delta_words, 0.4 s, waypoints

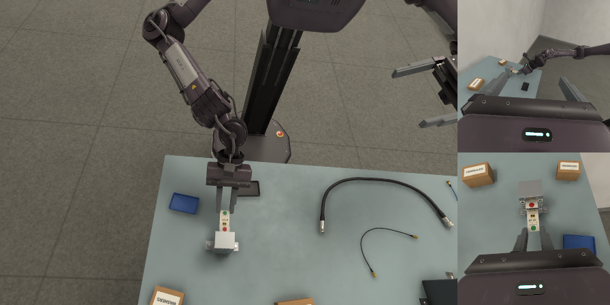R 57 625 189, -2 74 -67, -100 0 3, 24. L 399 315 330, -94 30 -15, -18 -9 98, 110. Camera 1542, 9 86 50, 99 -10 0

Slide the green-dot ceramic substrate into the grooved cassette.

R near 6 close 4 L right 0 tipaway 0
